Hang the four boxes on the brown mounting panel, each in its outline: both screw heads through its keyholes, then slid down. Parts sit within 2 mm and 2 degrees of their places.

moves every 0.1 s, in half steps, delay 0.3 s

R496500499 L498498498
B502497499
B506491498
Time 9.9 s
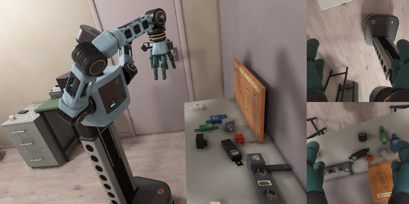C525 R501562454500600500541500591112t519434631i519566631m481566631r481434631e439525412 L495572537500600499459499409112t519566631i519434631m481434631r481566631e443535590

B511481496
B517471493
L498498488 B523462491
B527455489
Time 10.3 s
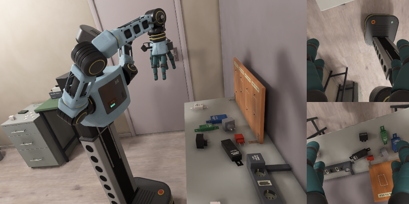C525 R501562452500600499541501591112t519434631i519566631m481566631r481434631e440525410 L496572535500600499459499409112t519566631i519434631m481434631r481566631e443534588

B530449488
B533445487
B535442486
B535440486
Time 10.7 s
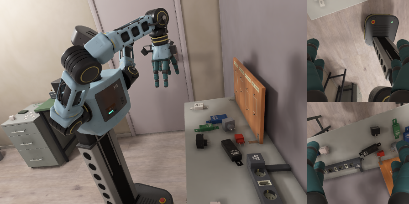C525 R503563425500600500544500590112t519434631i519566631m481566631r481434631e439525386 L499572508499600500456499410112t519566631i519434631m481434631r481566631e449534563

R498498498 B535440486
B534443486
B532447487
B528452489
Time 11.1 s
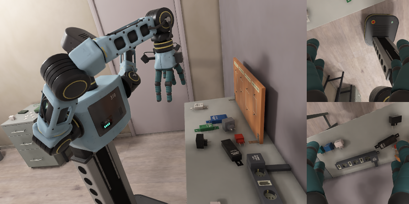C525 R503563393500600500548500588112t519434631i519566631m481566631r481434631e438525356 L503572476499600500452499412112t519566631i519434631m481434631r481566631e455534533

B524459491
B520467492
B515476494
B509486496
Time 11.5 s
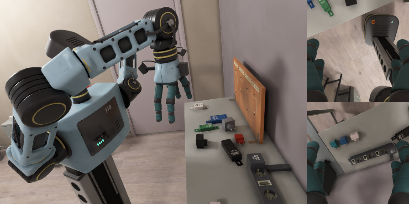C525 R503563368500600500550500586112t519434631i519566631m481566631r481434631e437525337 L505572451499600500450500414112t519566631i519434631m481434631r481566631e458535513

hold
hold
hold
hold
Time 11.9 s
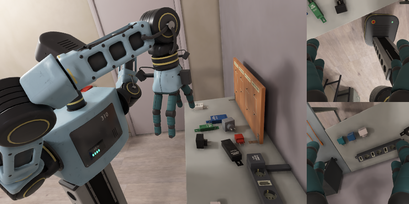C525 R502563356500600500552500586112t519434631i519566631m481566631r481434631e436525323 L506572439499600500448500414112t519566631i519434631m481434631r481566631e460535499

hold
hold
hold
hold
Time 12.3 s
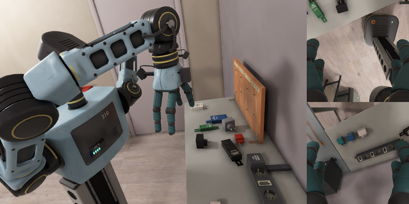C525 R502562358500600500552500586112t519434631i519566631m481566631r481434631e436525323 L506572441499600499448499414112t519566631i519434631m481434631r481566631e461534499

hold
hold
hold
hold
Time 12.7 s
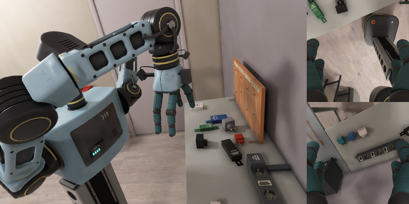C525 R502562357500600500552500586112t519434631i519566631m481566631r481434631e436525323 L506572440499600499448499414112t519566631i519434631m481434631r481566631e461535499

L513510514500496498500t500492500i500508500m500508500r500492500
L529524533499490496500t500488500i500512500m500512500r500488500
L550540555499484494500t500489500i500512500m500512500r500488500
L565550568501478494500t500489500i500511500m500511500r500489500e495522515
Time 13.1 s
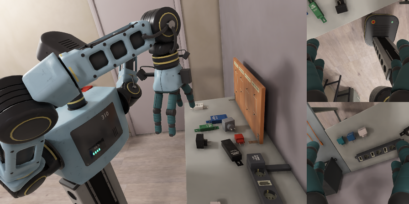C525 R502562357500600500552500586112t519434631i519566631m481566631r481434631e436525323 L506572440499600500448499414112t519566631i519434631m481434631r481566631e461535499

L575556576500476492500t500489500i500511500m500511500r500489500e494518511
L578560578502474491500t500489500i500511500m500511500r500489500e498514509
L578560580500476490500t500489500i500511500m500511500r500489500e502514510
L578560580500476490500t500489500i500511500m500511500r500489500
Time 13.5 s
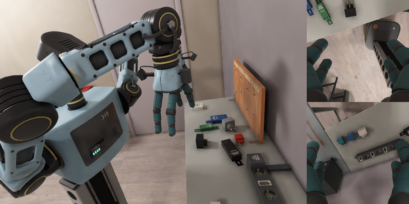C525 R502562357500600500552500586112t519434631i519566631m481566631r481434631e436525323 L518581451502600498459499409082t519548631i519450631m481450631r481550631e460539502

L578560582500476490500t500500499i500501500m500501500r500499500
L578560582500474490500t500492499i500513499m500513499r500487499
L578560582500474490500t500496500i500504500m500504500r500496500
L576558578500476490500i500505500m500505500r500495500
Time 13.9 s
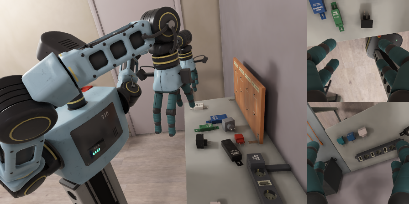C525 R502562357500600500552500586112t519434631i519566631m481566631r481434631e436525323 L532592465507600498473500404060t519537631i519461632m481461632r481539631e462542504

L565550568500480490500
L552538554500482492500
L531522532
L513510516
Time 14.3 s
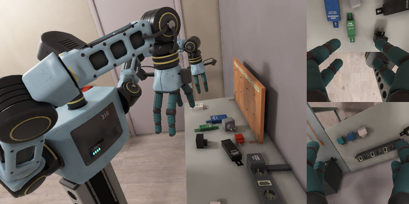C525 R502562357500600500552500586112t519434631i519566631m481566631r481434631e436525323 L546602478511599498487499401050t519533631i519467631m481467631r481533631e467545505

hold
hold
hold
hold
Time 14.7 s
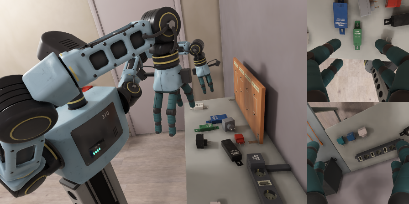C525 R502562357500600500552500586112t519434631i519566631m481566631r481434631e436525323 L550605482513599499492500400050t519533631i519467631m481467631r481533631e469546505

hold
L496496499
hold
hold
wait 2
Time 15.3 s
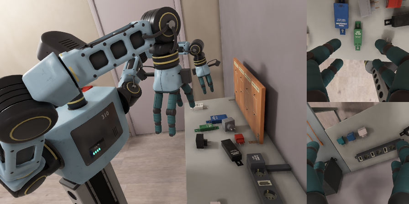C525 R502562357500600500552500586112t519434631i519566631m481566631r481434631e436525323 L550605482513599499492500400050t519533631i519467631m481467631r481533631e469546505

R496502501 L496500499
R496508499e503512504 L496508499e500508498
R496520499e503524504 L496520499e500520498
R498532498e503538504 L498534498e502536500
R498546498e502546502 L498544498e502546502
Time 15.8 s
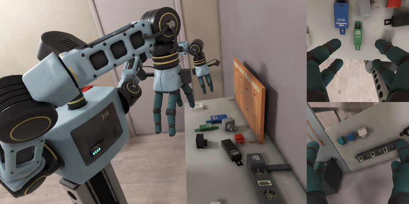C525 R502563357500600500552500586112t519434631i519566631m481566631r481434631e436525323 L550605482514599499492500400050t519533631i519467631m481467631r481533631e469546505

R498556498e502552498 L498556498e502552502
R496562499e502554498 L498560498e502554502
R496558499e502554498 L498558498e502554500
R496554499e502554502 L496552499e502552500
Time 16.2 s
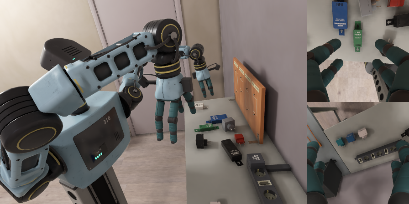C525 R502569357500600500552500586112t519434631i519566631m481566631r481434631e436530323 L550612482513599499492500400050t519533631i519467631m481467631r481533631e469551505

R496552499e502554502 L496550501e500552500
R496552501e502554502 L496550501e500554500
R496550501e503552504 L498548500e502554500
R498550498e503552504 L498548498e502554500
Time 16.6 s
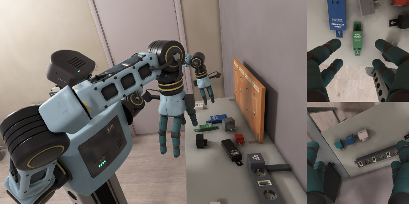C525 R502581357500600500552500586112t519434631i519566631m481566631r481434631e436542322 L550623482514599499492500400050t519533631i519467631m481467631r481533631e469562505

R498550498e502552502 L498550498e502552500
R496548499e502552502 L498548498e502552500
R496548499e502552502 L498548498e500552500
R496550499e502552502 L498548500e500552500
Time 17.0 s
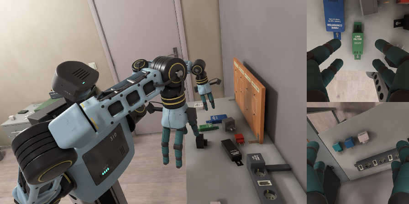C525 R502590357500600500552500586112t519434631i519566631m481566631r481434631e436551322 L550632482513599499492500400050t519533631i519467631m481467631r481533631e469571505

R498550498e502552502 L496550501e500552500
R498552498e502552502 L496550501e500552500
R498552498e502552502 L498550498e500552500
R496550501e501552504 L498548498e502552500
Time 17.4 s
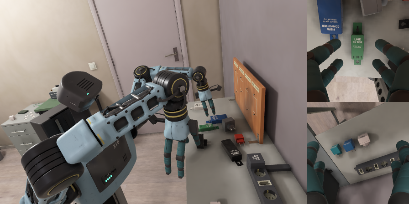C525 R502599357500600500552500586112t519434631i519566631m481566631r481434631e436560322 L550641482514599499492500400050t519533631i519467631m481467631r481533631e469580505

R496548501e501552504 L498548498e502554500
R496548501e501552504 L498548498e500554500
R496542499e503552504 L498542498e500552500
R498534498e501546506 L498532498e500546500
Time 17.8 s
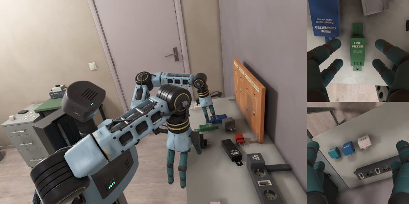C525 R502608357500600500552500586112t519434631i519566631m481566631r481434631e436569323 L550650482513599499492500400050t519533631i519467631m481467631r481533631e469589505

R498520498e501530506 L498520500e500530500
L498508500e500514500
Le500504500
hold
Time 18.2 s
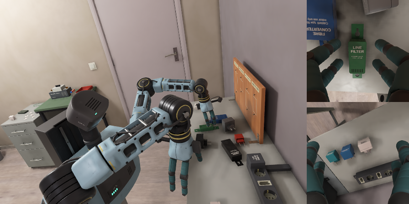C525 R502614357500600500552500586112t519434631i519566631m481566631r481434631e436576323 L550657482513599499492500400050t519533631i519467631m481467631r481533631e469596505

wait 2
L482504500501500506500
L470510502500500510500
L470526502501500512500
L480540502
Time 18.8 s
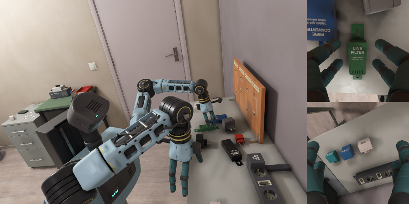C525 R502615357500600500552500586112t519434631i519566631m481566631r481434631e436577323 L550657482514599499492500400050t519533631i519467631m481467631r481533631e469598505

L492544500
L496538501
L498522498
hold
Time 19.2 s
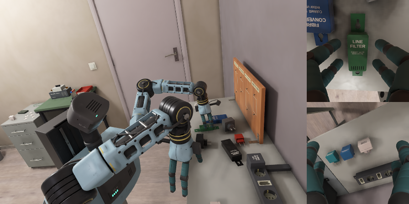C525 R502615357500600500552500586112t519434631i519566631m481566631r481434631e436577323 L546661483508600499492500400050t519533631i519467631m481467631r481533631e468598505

hold
hold
L498498500500498502500t500495500i500505500m500505500r500495500
hold
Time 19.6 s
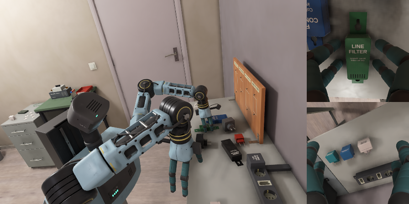C525 R502615357500600500552500586112t519434631i519566631m481566631r481434631e436577323 L546666483507600499492500400050t519533631i519467631m481467631r481533631e469598505

Lt500495500i500506500m500506500r500494500
Lt500495500i500506500m500506500r500494500
L498498500t500495500i500506500m500506500r500494500
Lt500495500i500506500m500506500r500494500
Lt500499499i500502499m500502499r500498499
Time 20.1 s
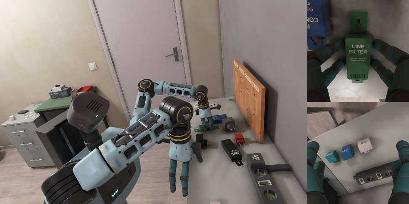C525 R502615357500600500552500586112t519434631i519566631m481566631r481434631e436577323 L546666483506600500493500400041t519528631i519471632m481471632r481529631e470598505

Lt500488496i500520493m500519493r500481493
Lt500476491i500536483m500536483r500464483
L498494498t500469485i500545472m500545472r500455472
L498470498i500544473m500544473r500456473
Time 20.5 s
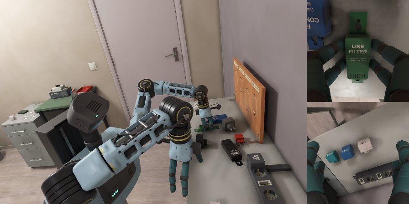C525 R502615357500600500552500586112t519434631i519566631m481566631r481434631e436577323 L546666483506600500493500400034t519525631i519475632m481475632r481525632e470598505

L500440498
L505404497
L513380495t500471487
L529372490498500498500
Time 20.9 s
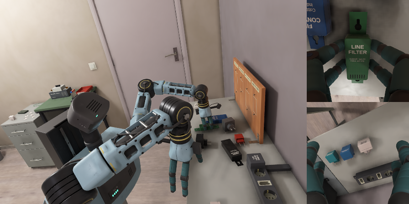C525 R502615357500600500552500586112t519434631i519566631m481566631r481434631e436578323 L546664483506600500493500400030t519523630i519477631m481477631r481523631e469598505

L542378485494502493500
L546402484481502479500
L542430487468504466500
L536452488460508455500
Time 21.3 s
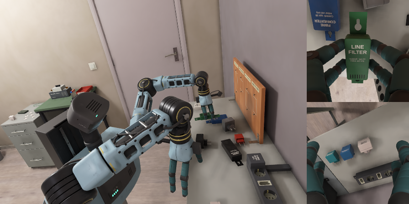C525 R502615357500600500552500586112t519434631i519566631m481566631r481434631e436577323 L551641482508600498493499400030t519523630i519477631m481477631r481523631e473596503

L532464489457512450500
L532472487460514445500
L532476485465514442500
L533480483473514438500
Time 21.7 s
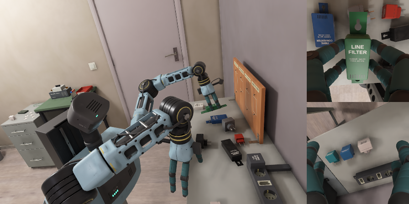C525 R502615357500600500552500586112t519434631i519566631m481566631r481434631e436577323 L558631479530593477486480403030t519523630i519477631m481477631r481523631e470601506

L533482483479512437500
L535486480486506433500
L534488478492500432500
L536492476500492433500
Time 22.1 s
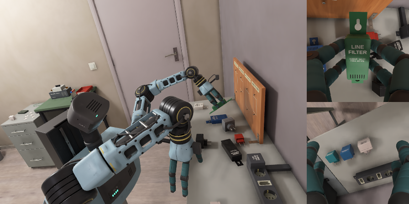C525 R502615357500600500552500586112t519434631i519566631m481566631r481434631e436578323 L565627476553574459471470409030t519523630i519477631m481477631r481523631e464608510

L533492475505486436500
L526494478505484448500
L517496482504484460500
L514498487504486471500
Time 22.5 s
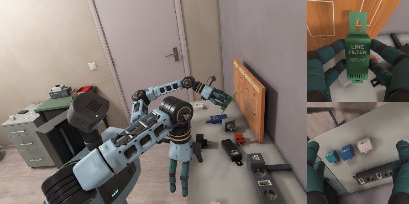C525 R502615357500600500552500586112t519434631i519566631m481566631r481434631e436578323 L572625472578545456461480410030t519523630i519477631m481477631r481523631e457615512

L509504484503490477500e501480496
L508504482503490477500e515556513
L516502480502486471500
L526498480502478463500
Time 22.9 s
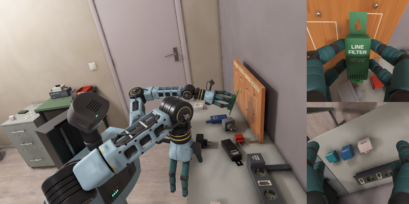C525 R502615357500600500552500586112t519434631i519566631m481566631r481434631e436577323 L577624469591525466467492406030t519523630i519477631m481477631r481523631e453608510

L530494477502474463500
L525490474501478467500
L517490484501482475500e541592483
L514496491500484480500e540614467
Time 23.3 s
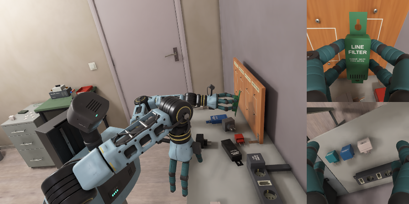C525 R502615358500600500552500586112t519434631i519566631m481566631r481434631e436577323 L580625467596510474474497403030t519523630i519477631m481477631r481523631e457626513

L512498487499490486500e541614461
L507498484e530578469
hold
hold
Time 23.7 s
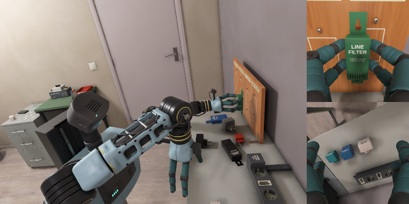C525 R502615357500600500552500586112t519434631i519566631m481566631r481434631e436577323 L584624464599494486486500401030t519523630i519477631m481477631r481523631e467651508

L496496499
hold
hold
L507496486e522516487
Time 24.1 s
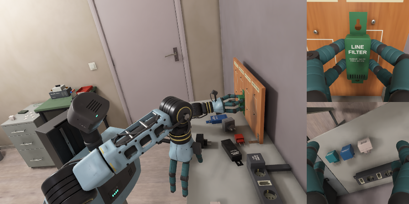C525 R502615357500600500552500586112t519434631i519566631m481566631r481434631e436577323 L584624463599493486486500401030t519523630i519477631m481477631r481523631e469655507

L517496472500498500500e541534473
L526496460e558552455
L530496457e562558444
L525494464e552548448
L520494477e539532461
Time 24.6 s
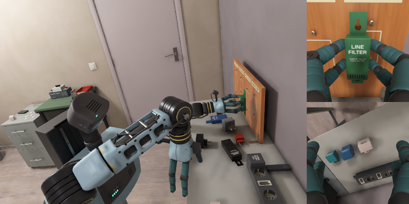C525 R502615357500600500552500586112t519434631i519566631m481566631r481434631e436577323 L587624460599494487487500401030t519523630i519477631m481477631r481523631e474660503

L516496488e526516476
L515498495498500500500e519506486
L512498498e515500493
L510498498e511498496
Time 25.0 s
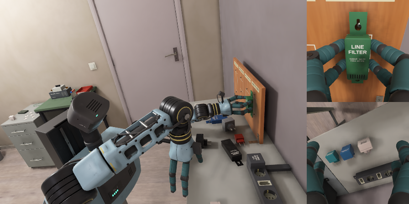C525 R502615357500600500552500586112t519434631i519566631m481566631r481434631e436577323 L591623455599494487487500401030t519523630i519477631m481477631r481523631e481666496

Lt500472487i500544472m500544472r500457474e506498499
L502500500
L502506500
L500510500500502502500e497508495
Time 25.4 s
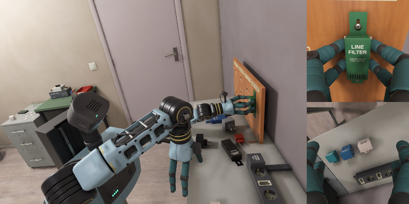C525 R502615357500600500552500586112t519434631i519566631m481566631r481434631e436577323 L594623454599494487487499401030t519523630i519477631m481477631r481523631e484667494

L500512500
L500512500
L500510500
hold
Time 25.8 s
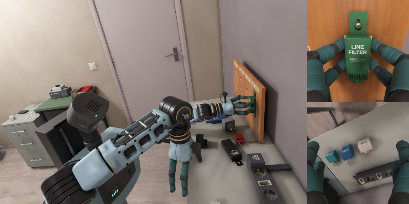C525 R502615357500600500552500586112t519434631i519566631m481566631r481434631e436577323 L594624454599494487487500401030t519523630i519477631m481477631r481523631e483668494

L500504500
hold
hold
L500502500t500485495i500525490m500525490r500476490
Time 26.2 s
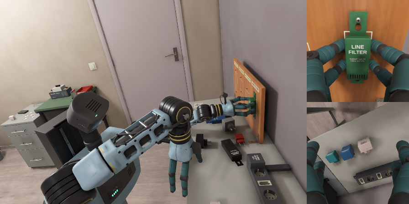C525 R502615357500600500552500586112t519434631i519566631m481566631r481434631e436577323 L594625454599494487487500401030t519523630i519477631m481477631r481523631e483669493

Lt499500500i500500499m500499500r500499500
L502500500500500500500t500502500i500498500m500498500r500502500
Lt500504500i500496500m500496500r500504500
Lt500510500i500490500m500490500r500511500
L494496499t500514501i500487500m500487500r500514500
L469486500t500509501i500490500m500491500e484496512
L443478502502500502500i500495500r500506500e465484530
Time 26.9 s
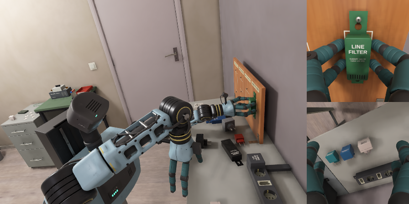C525 R502615357500600500552500586112t519434631i519566631m481566631r481434631e436577323 L594626454599494487487500401037t518527630i519473631m481473631r481527631e483669493

L427474501512508510500r500501500e453448557
L423476492523520522500e451420570
L430482480533530532500
L438488468536538537500
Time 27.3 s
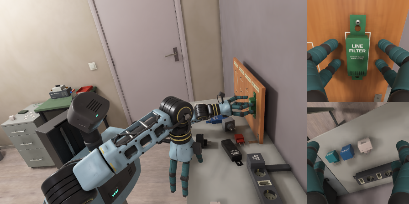C525 R502615357500600500552500586112t519434631i519566631m481566631r481434631e436577323 L587623455599496486486501401059t518538631i519463631m481463631r481538631e478666498

L449496460536542537500
L453504453536544537500
L458512447536544537500
L460518445535542540500e547450498
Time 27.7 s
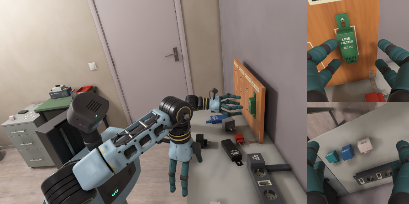C525 R502615357500600500552500586112t519434631i519566631m481566631r481434631e436577323 L576622450593520468465516408059t518538631i519463631m481463631r481538631e474652506

L465524442535540538500
L469528439535538538500
L473534438536536537500
L475538438538534537500
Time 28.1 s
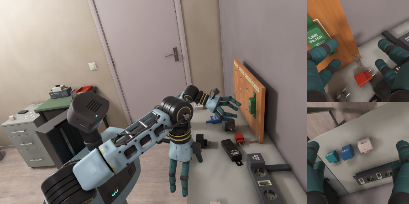C525 R502615357500600500552500586112t519434631i519566631m481566631r481434631e436577323 L569626441575548454439523425059t518538631i519463631m481463631r481538631e481644507

L477542439542530536500
L481544441544528536500
L484544444546528535500
L487546448546528535500
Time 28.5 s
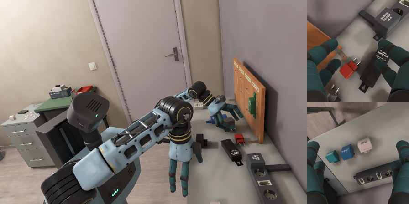C525 R502615357500600500552500586112t519434631i519566631m481566631r481434631e436577323 L564633430552573455420523445059t518538631i519463631m481463631r481538631e491631504

L490548453546530535500
L491550459546530535500
L495552466546532535500e556442417
L496552472543532532500
